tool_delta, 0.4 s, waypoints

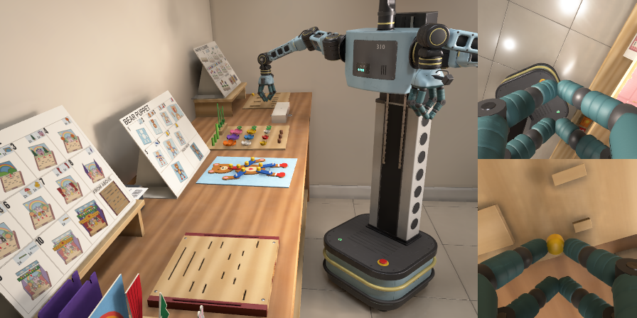R 123 508 2203, -1 100 -2, 89 0 -46, 11, tips 19 -15 131, 19 12 131, -19 7 130, -19 -5 131. L 527 338 1131, 0 100 0, -98 0 -20, 0, tips 19 7 130, 19 -7 131, -19 -8 131, -19 5 130. Base. Camera 1343, -3 37 93, 100 7 0

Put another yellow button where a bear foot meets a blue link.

R348553484500499465489t500505499i500493497m500495498r500505497 L500500500500500500500t500498499i500503498m500503499r500496498 B500500500
